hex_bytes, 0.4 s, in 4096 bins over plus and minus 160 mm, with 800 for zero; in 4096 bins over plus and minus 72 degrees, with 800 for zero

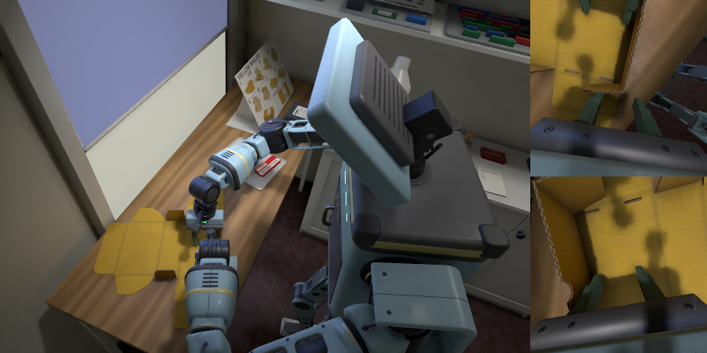R -113 970 567, 1 96 -29, -100 0 -4, 56. L -60 933 432, 0 99 17, 100 -1 4, 50. Base. Camera 987, 6 74 67, 100 -8 0

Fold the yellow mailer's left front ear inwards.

8008008008008008007CE9D782E84F7F97FC7FEB97800800800
